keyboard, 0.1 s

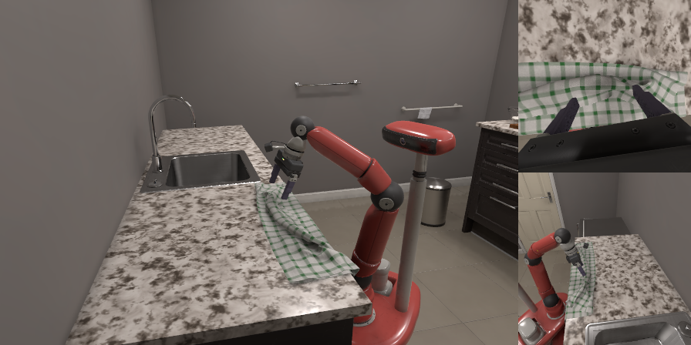R 55 423 1056, -35 93 8, -34 -20 92, 97. Camera 1415, -1 33 94, 100 3 0

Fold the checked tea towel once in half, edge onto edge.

> a11 f5 s18 k3 e3 l2 z5
